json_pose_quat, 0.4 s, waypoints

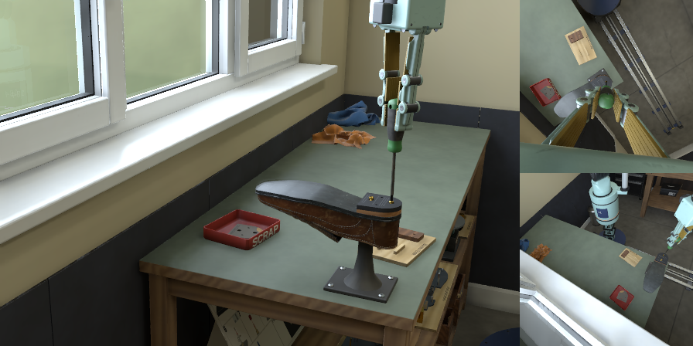R 594 603 1145, 0 1 -100, -54 84 1, 31. Base. Camera 691 1876 1429, 12 -94 -31, -99 -13 2
{"arm": {"position": [0.594, 0.603, 1.145], "rotation": [0.001, -0.279, 0.960, 0.004], "gripper": 0.031}, "base": [0.000, 0.000, 0.000]}

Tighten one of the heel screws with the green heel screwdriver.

{"arm": {"position": [0.595, 0.601, 1.142], "rotation": [0.006, 0.048, 0.999, -0.002], "gripper": 0.000}}
